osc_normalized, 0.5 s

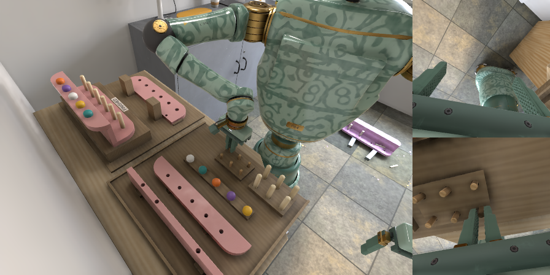R 295 -187 47, 0 0 -100, -37 -93 0, 11. L 498 278 111, 0 0 -100, 0 -100 0, 110. Base. Camera 797 -83 638, -63 -25 -74, -42 91 5

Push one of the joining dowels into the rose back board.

[-0.002, -0.004, 0.127, 0.000, 0.000, 0.000, 1.00, 0.000, 0.000, 0.000, 0.000, 0.000, 0.000, -1.00, 0.000, 0.000, 0.000]
